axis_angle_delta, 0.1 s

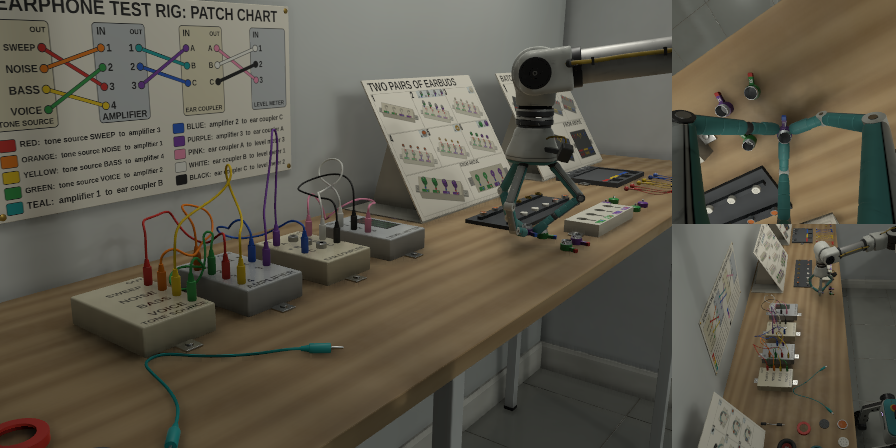R 524 -543 -2, 0 0 -100, 86 51 0, 15, tips 0 -13 167, 12 7 167, -12 7 167. Base. Camera 66 516 318, 62 -75 -25, -77 -64 0

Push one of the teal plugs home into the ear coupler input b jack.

position: 0.0 -0.1 -0.1; rotation: -0.03 -0.02 1.00 12.5; gripper: 0.0; thumb: 0.0 0.4 -0.1; index: -0.5 -0.2 -0.2; middle: 0.5 -0.2 -0.2
base: 0.0 0.0 0.0
